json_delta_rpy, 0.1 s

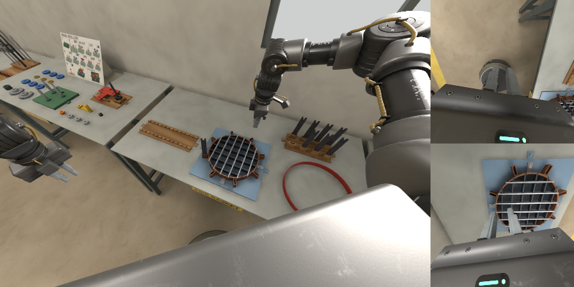R 547 -324 202, 0 1 -100, -89 45 0, 24. L 462 400 223, 0 0 -100, 59 -81 0, 18. Base. Head -15 53. Camera 122 -19 693, 58 -16 -80, -26 -97 0

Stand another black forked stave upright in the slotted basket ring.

{"right": {"position": {"x": 0.1, "y": -23.6, "z": -0.2}, "rotation": {"roll": 0.2, "pitch": 0.0, "yaw": -1.0}}}
